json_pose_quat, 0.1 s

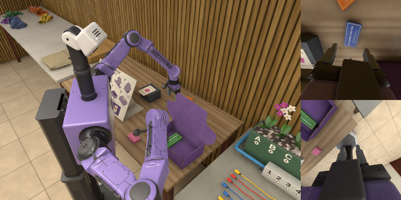R 316 -160 234, 0 0 -100, 0 -100 0, 32. L 516 380 102, 0 0 -100, 34 -94 0, 84. Base. Camera 217 -773 1043, 9 77 -63, 99 -15 -3
{"right": {"position": [0.316, -0.160, 0.234], "rotation": [0.001, 1.000, -0.001, 0.000], "gripper": 0.032}, "left": {"position": [0.516, 0.380, 0.102], "rotation": [0.000, -0.985, -0.173, 0.000], "gripper": 0.084}, "base": [0.000, 0.000, 0.000]}

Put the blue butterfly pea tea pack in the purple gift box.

{"right": {"position": [0.317, -0.160, 0.234]}, "left": {"position": [0.519, 0.380, 0.095]}, "base": [0.000, 0.000, -0.001]}
